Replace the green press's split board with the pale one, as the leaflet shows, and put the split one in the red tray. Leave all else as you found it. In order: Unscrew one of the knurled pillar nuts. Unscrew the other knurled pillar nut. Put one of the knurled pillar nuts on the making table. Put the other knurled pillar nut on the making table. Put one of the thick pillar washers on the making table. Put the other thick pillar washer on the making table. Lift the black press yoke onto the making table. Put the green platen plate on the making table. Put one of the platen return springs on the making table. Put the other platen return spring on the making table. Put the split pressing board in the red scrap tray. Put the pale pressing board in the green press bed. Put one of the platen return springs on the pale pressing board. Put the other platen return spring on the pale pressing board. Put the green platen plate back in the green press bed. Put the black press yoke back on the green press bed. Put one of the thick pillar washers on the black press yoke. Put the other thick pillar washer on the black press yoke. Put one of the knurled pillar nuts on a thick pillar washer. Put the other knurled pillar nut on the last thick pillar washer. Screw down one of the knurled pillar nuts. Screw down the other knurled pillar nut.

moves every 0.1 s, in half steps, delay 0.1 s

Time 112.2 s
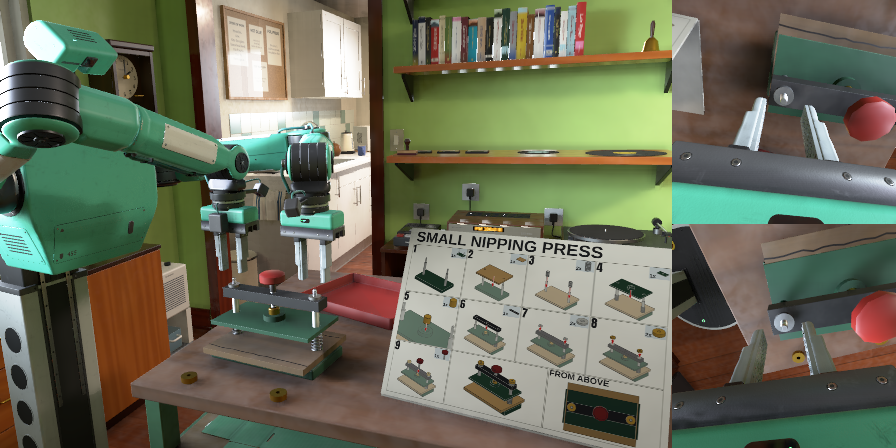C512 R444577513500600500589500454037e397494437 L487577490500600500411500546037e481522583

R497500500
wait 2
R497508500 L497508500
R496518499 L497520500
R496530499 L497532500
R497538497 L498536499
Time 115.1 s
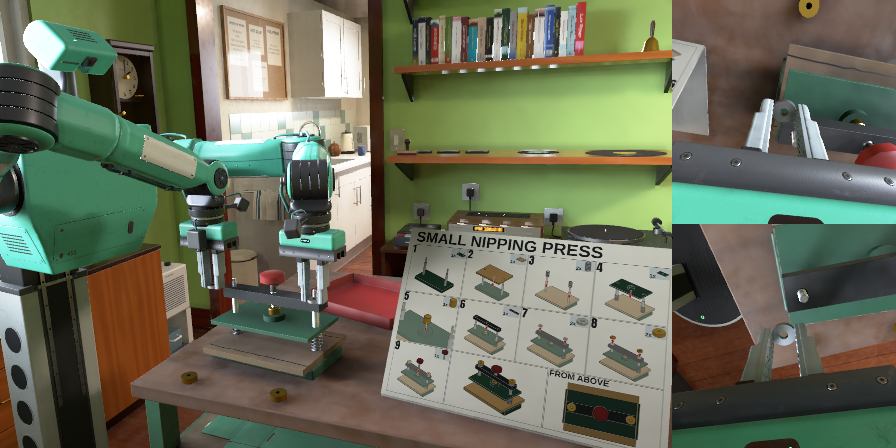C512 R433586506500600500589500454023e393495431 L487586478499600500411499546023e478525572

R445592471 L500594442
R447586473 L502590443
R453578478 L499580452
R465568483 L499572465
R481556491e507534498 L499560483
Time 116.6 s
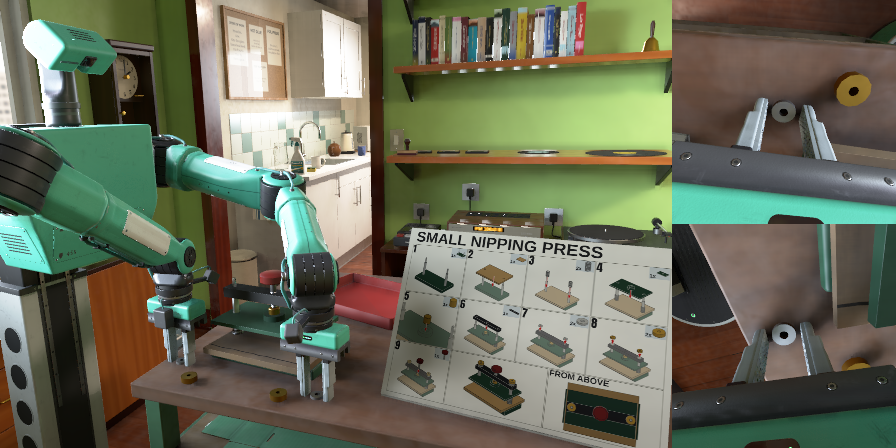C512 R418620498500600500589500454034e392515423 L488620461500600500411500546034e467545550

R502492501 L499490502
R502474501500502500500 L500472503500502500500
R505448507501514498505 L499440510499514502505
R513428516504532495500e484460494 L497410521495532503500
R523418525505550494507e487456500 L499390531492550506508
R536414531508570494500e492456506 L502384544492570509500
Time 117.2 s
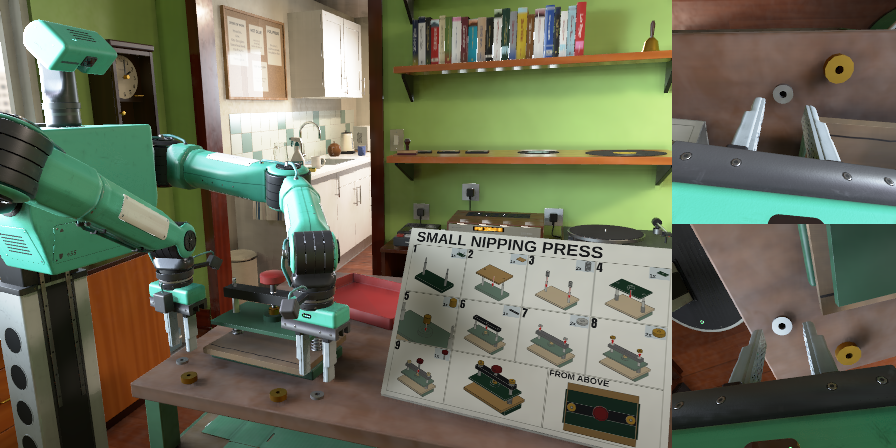C512 R420610499502600502582500443039e390509422 L488609463499600498418500557039e470539555

R542408534509582489500 L501382551491582511500
R545400534509586487500 L500382555494586513500
R543402532505588485506 L498396557497588516505
R543410532502590486500e512434550 L498418557498592517500
R542436531502586486500e520442560 L500460558500588516500
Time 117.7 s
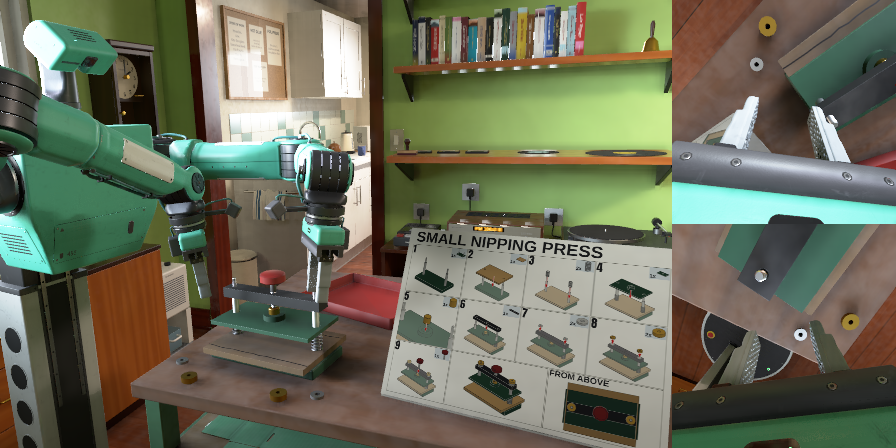C512 R431584507515599503520500402052e389494427 L489577476486599497479500598052e477526569

R540470527499580486500e530462563 L503502555501580514500
R531498519496564489500e534482556 L502528544504564511500
R518514513498538493500e525498535 L499532526505538507500
R506514505500518497500 L498522511503518503500
L496510502
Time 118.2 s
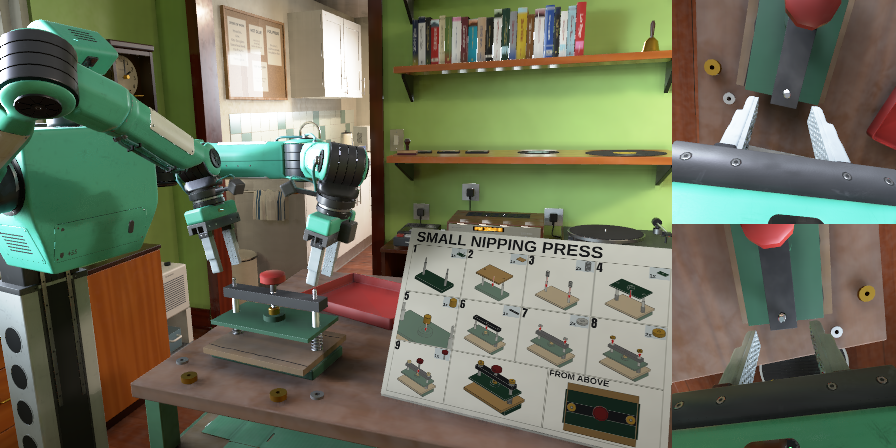C512 R441577514523597489457500410052e395484442 L490577488477597511543500590052e479527573

L496500499500502500500
hold
hold
R501512498 L495510503
R505526497500502500500 L492524503
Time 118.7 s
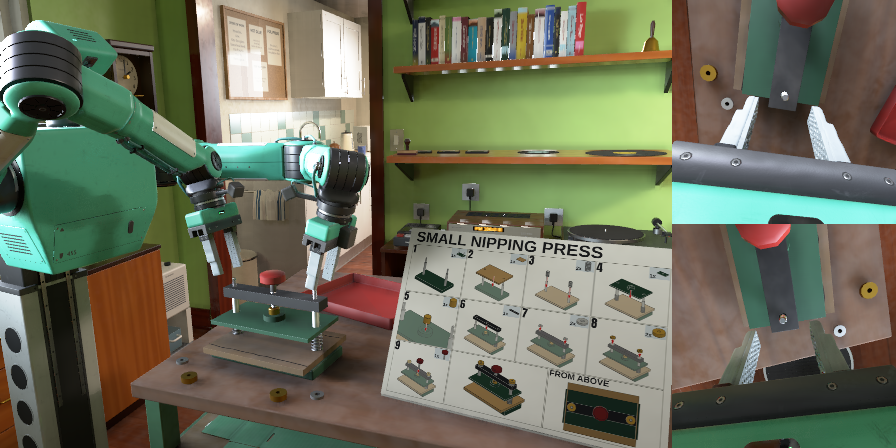C512 R441578514523597488454500411052e397485443 L489579489477597512546500589052e479529573

R510542495 L489542506
R512550495 L488550508
R508542497 L489544506
R503526497 L492526503
R498512499 L493510502
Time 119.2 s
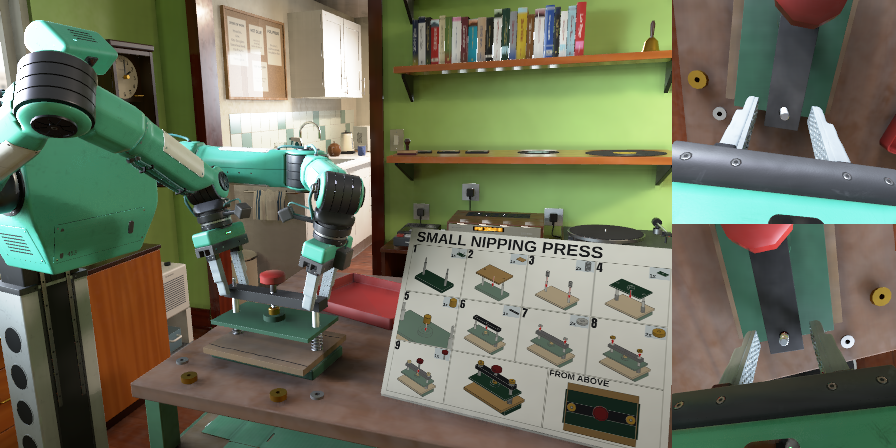C512 R444589513522597488454500411052e400491443 L487590490477597512546500589052e479534575

hold
hold
R498498499498500499473 L497498500500500500473
hold
hold
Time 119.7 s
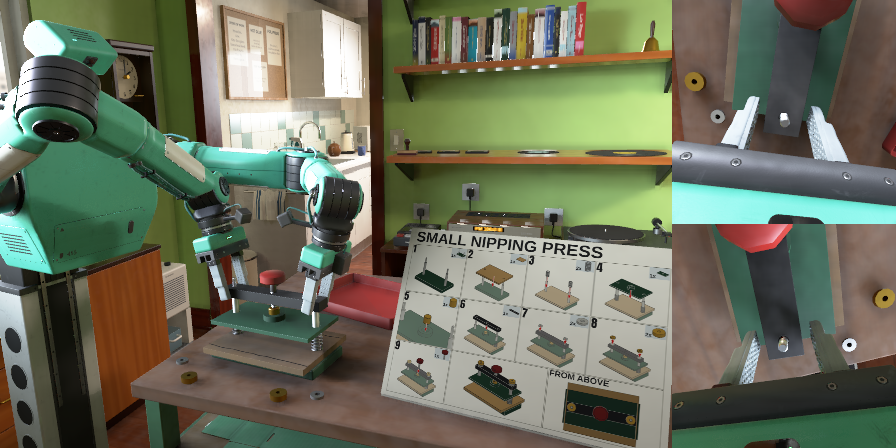C512 R444590512523597488454500411052e401492443 L487591490477597512546500589040e479535575

hold
hold
hold
hold
hold
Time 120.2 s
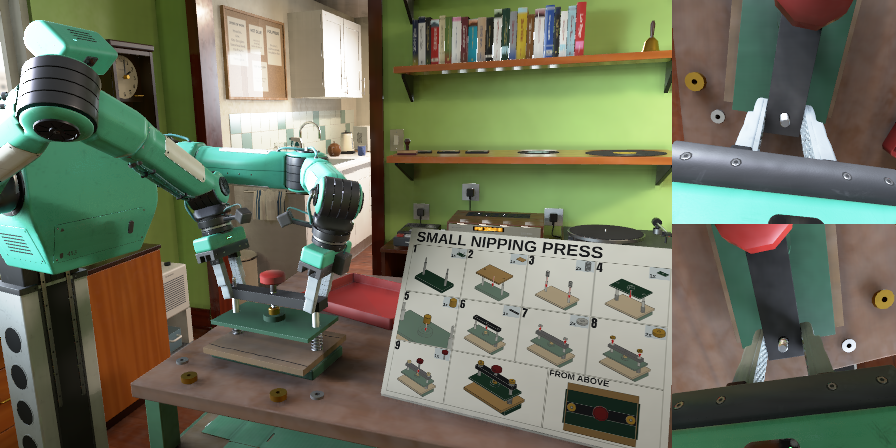C512 R444590512523597488454500411034e401492443 L487591490477597512546500589034e479535575

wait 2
R497490500 L497490500
R497480500 L497480500
R499460502e487478497 L497460500
R497446500e481470494 L497444500
R495440496e478472489 L495438496
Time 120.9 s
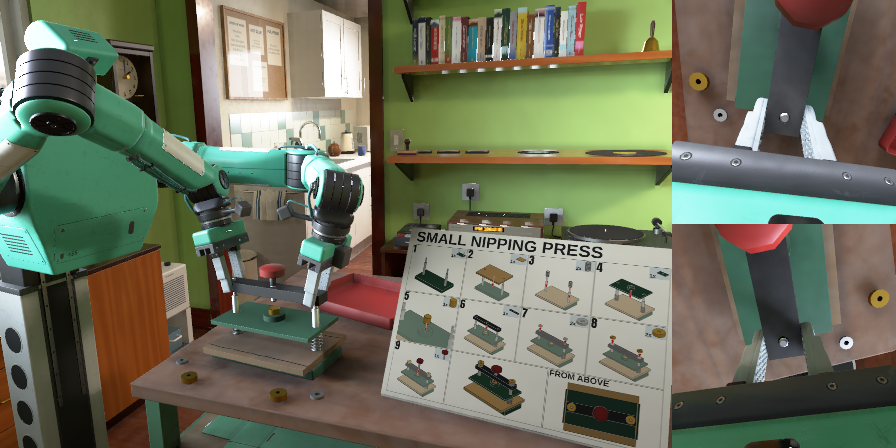C512 R444585512522597488454500411034e399490443 L487586490476596512546500589034e479533575

R492444488e474476481 L492444491
R482464469501498498500e466484466 L482462472
R470486445501496498500 L475486452501496498500
R462520430500496500500 L467522437500496500500
R459552425500496500500 L464554432500496500500
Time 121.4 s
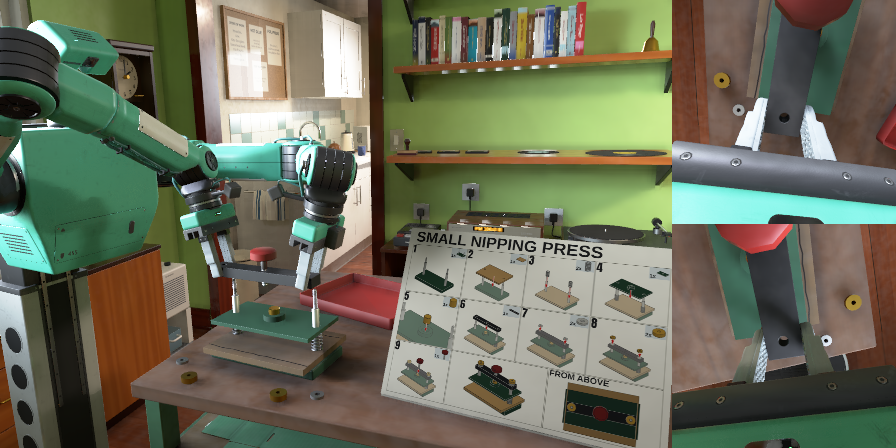C512 R440577504523597489456500410034e391484436 L483578483477596512544500590034e477528569

R462576428500496500500 L466576436498496499500
R465582433500496500500e477550451 L470582440498496499500
R463582436500496503500e475550455 L469582444498496499500
R463574439e474548459 L469572447498496499500
R470564453499498502500e481546467 L476562458498498499500
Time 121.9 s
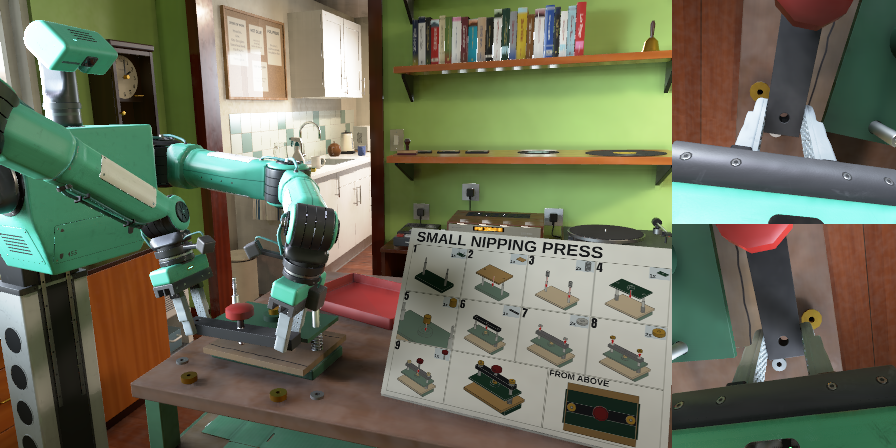C512 R431600484524597490461500408034e382496420 L474601465476596511539500592034e469539552

R479556469e486558470 L484554473
R489550488e494570474 L494548489500500500500
R496540499e502554486 L499540502500500500500
R496528505e508532499 L500526506
R496516505e509514505 L500514506
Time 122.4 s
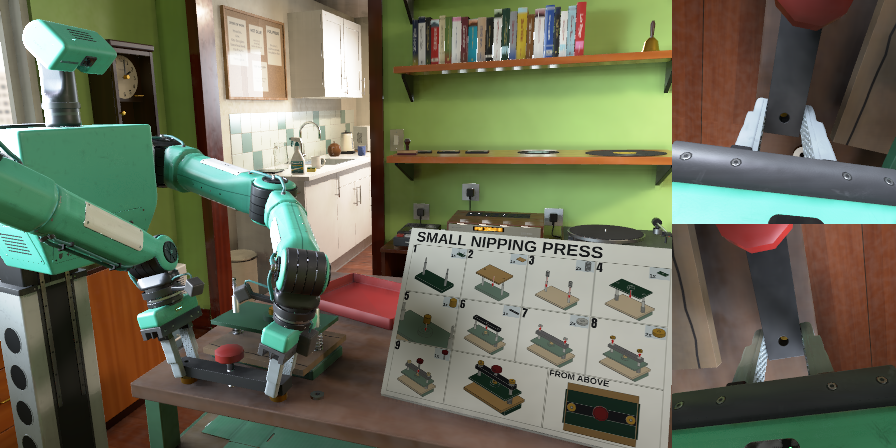C512 R428615477524596490462500408034e379511413 L471616459476596510538500592034e462547543

hold
hold
R499494502500500500500 L497494503500500500500
hold
hold
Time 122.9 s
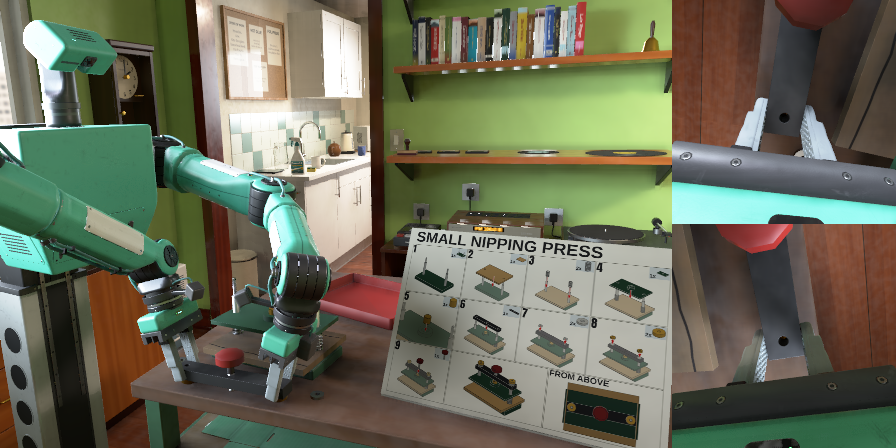C512 R428616477525596490462500408034e379512413 L471617459476596510538500592034e461548543

hold
R497494503
hold
hold
L499494504
R499498504500500500518 L499496504500500500518
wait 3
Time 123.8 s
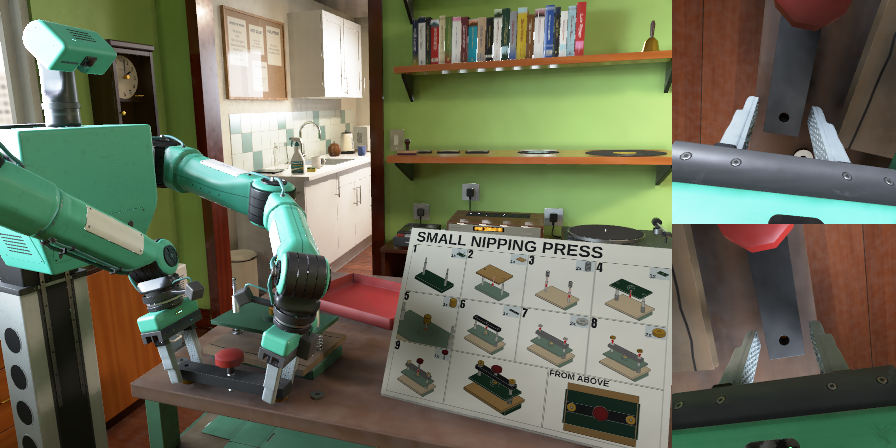C512 R428616477525596490462500408052e379512413 L471616459476596510538500592052e461548543

R499498502 L500498503
R495490503 L503490503
R492476506 L506474502
R488454511500498500500 L509452502498496499500
R485434514498490499500e482452500 L509436508498490496503
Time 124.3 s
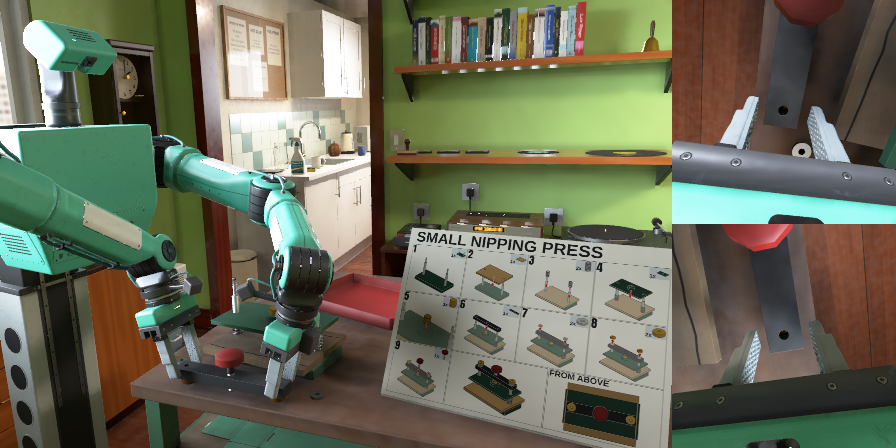C512 R427612478524596490462500408052e379511412 L472613459476596510538500593052e461547542

R491424516497470495500e471444496 L505430528498470493500
R497426521496448489500e459448489 L498434551498448493507
R504428530499428483500e449454485 L491436572499430489500
R507426532501416480497e438458483 L484436586500416484500
R507426532504414480500e432462481 L480434591502412486500
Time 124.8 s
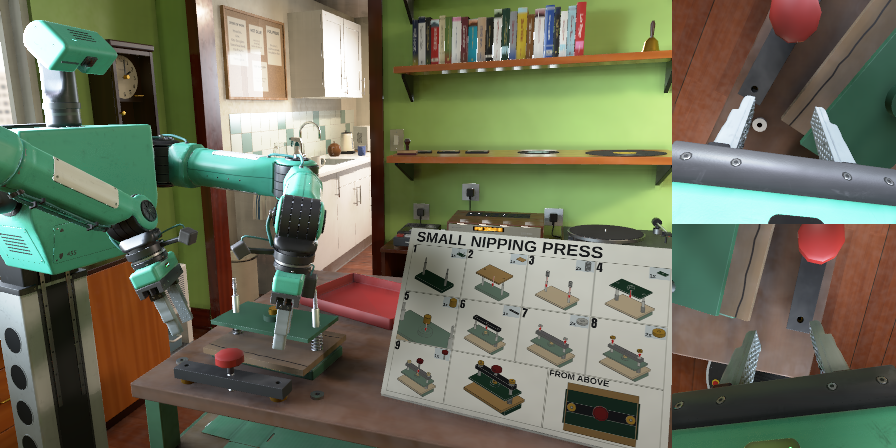C512 R426592483536593503507500400051e369497411 L472595470483598499494500600059e473538560

R505430531506416481496e433470482 L479436588503414487503
R502442528509422484500e445484484 L483452581506422490500
R502452525510428485500e456518475 L485468579509428492500
R500468524510434488500e470562464 L485488572509434492500
R497496521509442492500 L487514560508442494500
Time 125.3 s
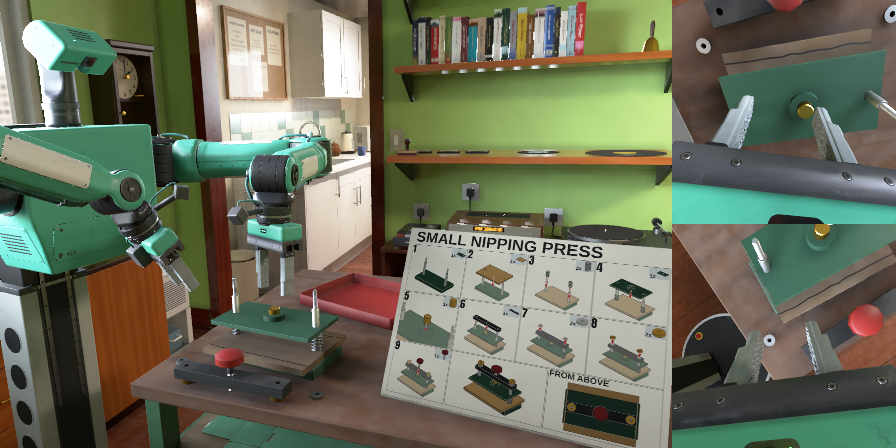C512 R427576491536585538573500431045e352492405 L468582493497600496427500568062e482527586

R497516516508456494497 L489530546507458498500
R498526511505476497500 L495534527504476498500
R498522506501492498500 L496526510
R497512503 L496512505
hold
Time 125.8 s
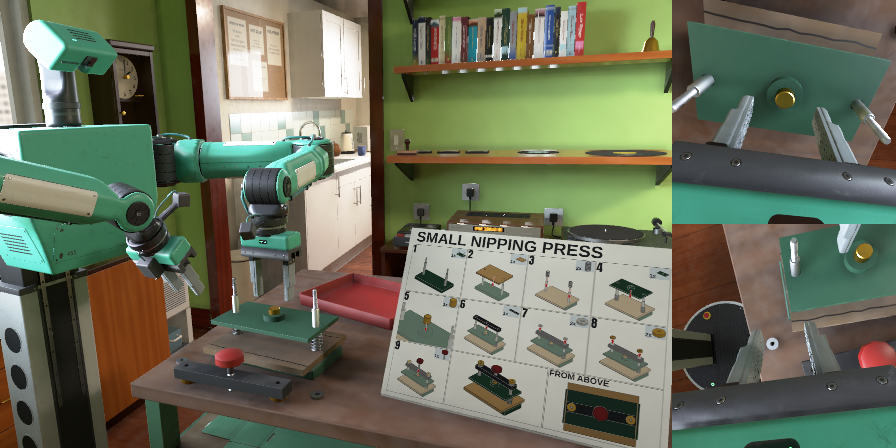C512 R427580494527582551589500454042e352505401 L466589501500600500411500546062e483528592

hold
hold
hold
L499510502
L497524500500498500500
L496536502
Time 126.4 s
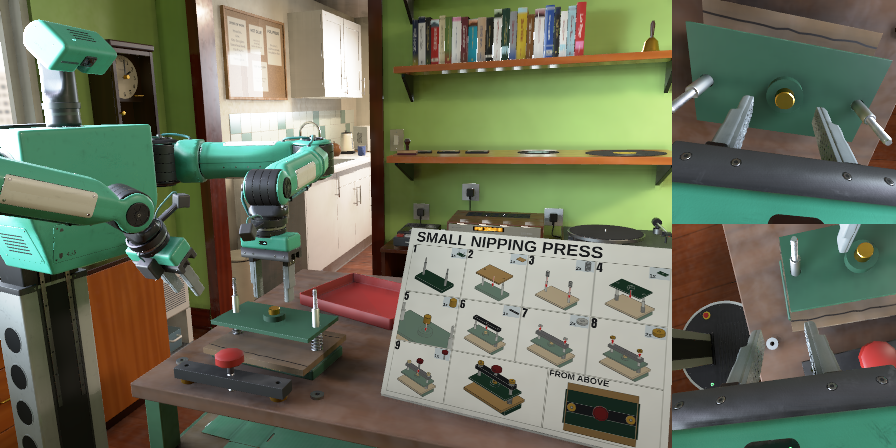C512 R427581494527582551589500453042e352505401 L466590501500600500412500547062e483529592

L497542503
L499536502
L499522502
L499510502
hold
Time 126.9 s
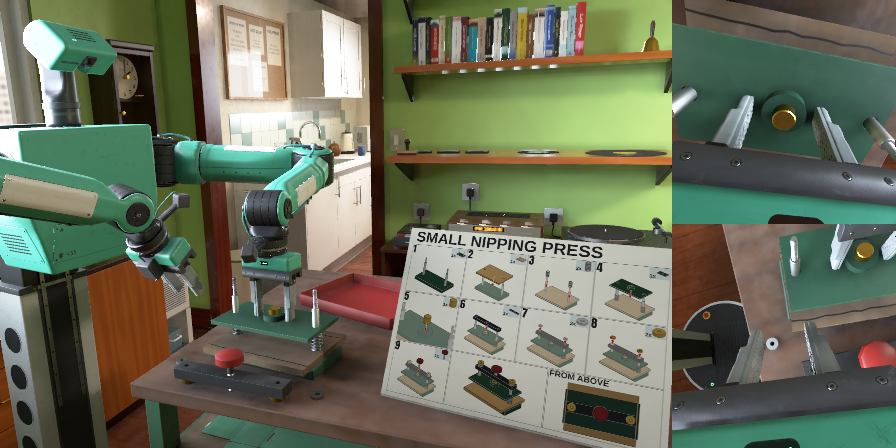C512 R427581494527582551589500453042e352505401 L466600501500600500411500546062e482534592

hold
L499502502500500500472
hold
hold
hold
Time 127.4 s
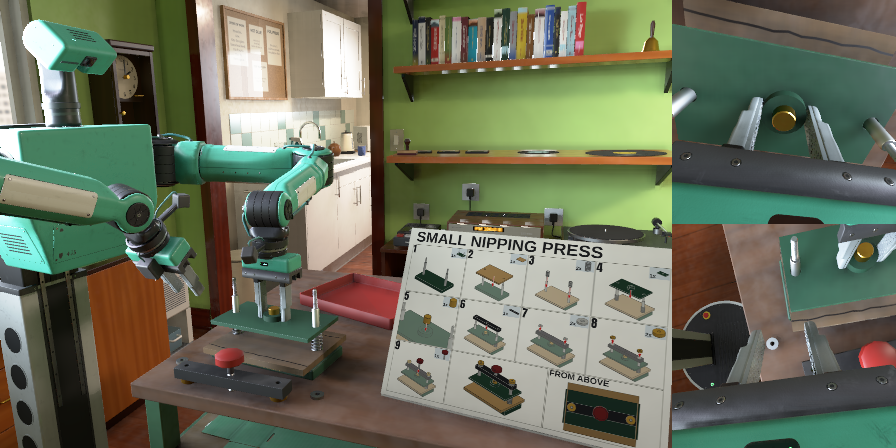C512 R427581494527582551589500453042e352505401 L466600501500600500411500546044e482534592

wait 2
L499494502
L499484502
L499466502
L499442502
L496424502
L496408502
